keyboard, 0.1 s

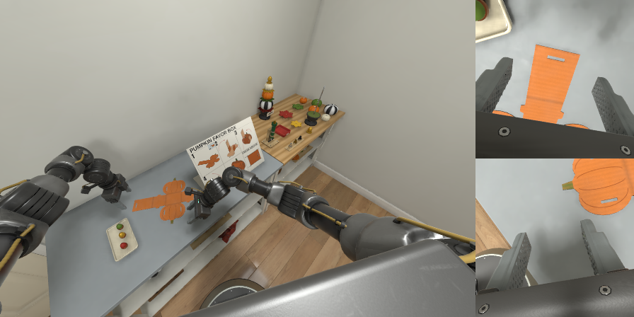R -210 676 302, -65 74 -15, -23 0 97, 54. L -534 679 383, 0 100 0, -22 0 98, 85. Base. Camera 764, 0 73 69, 100 0 0

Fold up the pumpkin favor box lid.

R> f9 L> f9
